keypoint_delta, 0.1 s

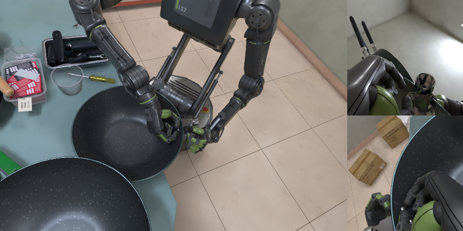R 123 667 370, 86 52 1, -21 38 -90, 1, tips 17 35 106, 18 59 108, 7 43 71, -10 40 64, -21 39 58. L 144 675 372, -88 -47 2, -22 44 87, 4, tips 18 -33 106, 18 -61 108, 6 -43 74, -10 -40 66, -21 -39 60. Camera 750, 13 83 54, 99 -16 0

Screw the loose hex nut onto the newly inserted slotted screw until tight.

R501500500500499504498502496t500499500i500500500m500500500r500500500l500500500 L495498499499502504501499496t500500500i500500500m500499500r500499499l500499499
